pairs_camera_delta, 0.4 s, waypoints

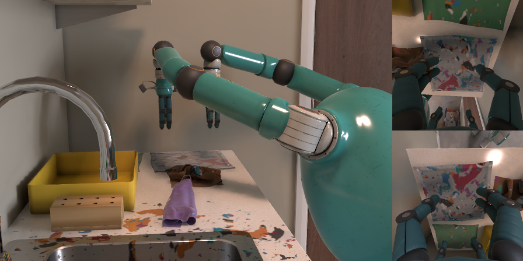R 51 -32 1643, 0 98 18, 13 18 -98, 69, tips 0 -44 146, 12 43 147, -12 43 147. L -106 -28 1626, 0 98 19, -12 -19 97, 69, tips 0 44 145, 12 -42 146, -12 -42 147. Base. Camera 412, -1 -98 -18

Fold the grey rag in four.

R: position x=+8 y=+115 z=+34 rotation rx=-0.9 ry=-2.3 rz=-1.0 grip=+1 thumb thumb_x=+0 thumb_y=+0 thumb_z=+0 middle middle_x=+0 middle_y=+0 middle_z=+0 | L: position x=+4 y=+117 z=+27 rotation rx=-0.6 ry=-2.1 rz=-0.8 thumb thumb_x=+0 thumb_y=+0 thumb_z=+0 index index_x=+0 index_y=+0 index_z=+0 middle middle_x=+0 middle_y=+0 middle_z=+0 | base forward=+0 left=+0 turn_left=+0.0
